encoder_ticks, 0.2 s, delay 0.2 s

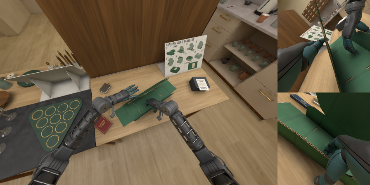R joints 10 23 -29 107 32 -65 -9, 493 -99 797, 2 1 -100, 75 66 2, 61, tips 15 9 124, 21 85 125, 4 85 125, -13 84 122. L joints 14 30 -29 111 45 -47 -22, 538 80 888, 35 -21 -91, -54 75 -38, 27, tips 55 -105 73, 27 -144 96, 4 -150 106, -18 -145 97. Torso joints 356. Base. Head 0 60. Camera 228 0 1504, 50 0 -87, 0 -100 0
2165,2313,1720,3260,2407,1304,1948,61,15,9,124,21,85,125,4,85,125,-13,84,122,2207,2395,1716,3310,2565,1518,1802,27,55,-105,73,27,-144,96,4,-150,106,-18,-145,97,356,0,0,2048,2048,2731

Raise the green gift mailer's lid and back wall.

2163,2314,1715,3252,2406,1294,1949,60,15,9,124,21,85,125,4,82,127,-13,85,122,2148,2362,1692,3350,2524,1492,1878,28,58,-104,74,26,-144,97,4,-153,102,-18,-145,97,356,0,0,2048,2047,2731
